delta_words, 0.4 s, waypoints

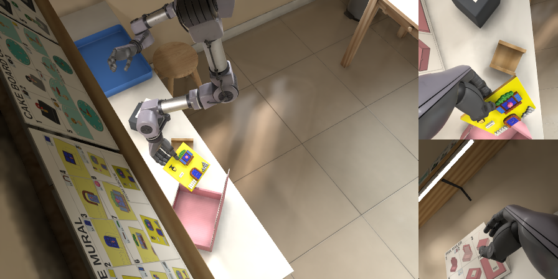R -354 1325 1120, 5 6 -100, -95 -31 -6, 30, tips 15 25 125, 22 69 125, 5 69 125, -13 70 122, -33 71 109. L -108 1430 736, 70 56 -44, 48 -83 -29, 1, tips 14 -34 123, 21 -50 125, 5 -50 123, -11 -50 121, -30 -58 108. Base. Camera 1566, 2 87 50, 100 -2 0

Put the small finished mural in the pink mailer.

R right 0 tipaway 0 open 1t500500500i500500500m500500500r500500500l500500500 L right 28 up 9 near 72 tipaway 1 cw 27 tipleft 2 close 1t506462480i498521489m500507496r500504498l500500500 B500500500
